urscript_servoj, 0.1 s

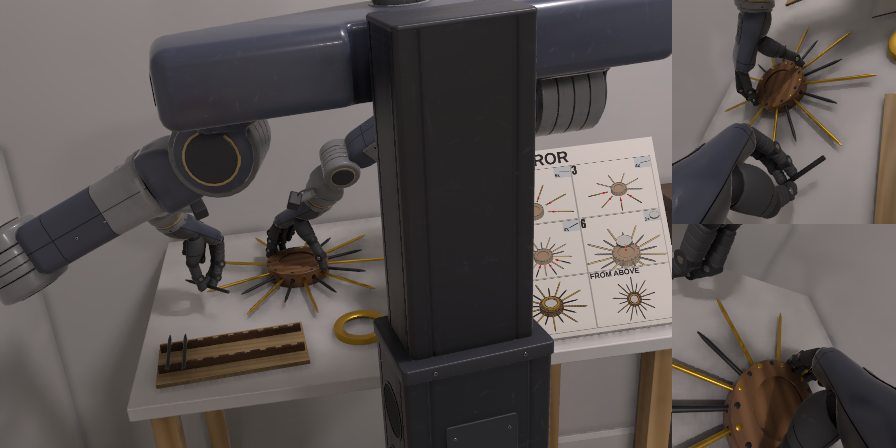R joints 2 85 -124 68 65 -25 50, 544 83 831, 0 0 -100, 75 66 0, 96, tips 15 -17 120, 21 112 121, 4 111 123, -12 106 122, -28 102 104. L joints 73 65 -97 96 77 -60 -27, 450 261 864, -10 11 -99, -66 74 15, 1, tips 15 -39 124, 23 -55 125, 6 -55 125, -10 -43 56, -22 -42 51. Torso joints 602. Base. Camera -773 248 1479, 90 -17 -40, -22 -97 -9
servoj([0.0390, 1.4821, -2.1691, 1.1887, 1.1369, -0.4436, 0.8762]) # right
rq_move(0) # right
set_thumb([0.015, -0.017, 0.120]) # right
set_index([0.021, 0.112, 0.121]) # right
set_middle([0.004, 0.111, 0.123]) # right
set_ring([-0.012, 0.106, 0.122]) # right
set_little([-0.028, 0.102, 0.104]) # right
servoj([1.2694, 1.1323, -1.6896, 1.6692, 1.3419, -1.0544, -0.4669]) # left
rq_move(251) # left
set_thumb([0.015, -0.039, 0.124]) # left
set_index([0.023, -0.055, 0.125]) # left
set_middle([0.006, -0.055, 0.125]) # left
set_ring([-0.010, -0.043, 0.056]) # left
set_little([-0.022, -0.042, 0.051]) # left
set_torso([0.602])
set_base([0.000, 0.000, 0.0000])

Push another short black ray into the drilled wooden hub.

servoj([0.0399, 1.4823, -2.1755, 1.1834, 1.1706, -0.4260, 0.8273]) # right
set_thumb([0.011, -0.008, 0.122]) # right
set_index([0.021, 0.099, 0.126]) # right
set_middle([0.005, 0.104, 0.125]) # right
set_ring([-0.012, 0.103, 0.123]) # right
servoj([1.1737, 1.1356, -1.6595, 1.6169, 1.2431, -1.0510, -0.2496]) # left
rq_move(254) # left
set_thumb([0.017, -0.050, 0.120]) # left
set_index([0.022, -0.049, 0.123]) # left
set_middle([0.006, -0.050, 0.122]) # left
set_ring([-0.010, -0.044, 0.056]) # left
set_base([0.000, 0.000, -0.0003])
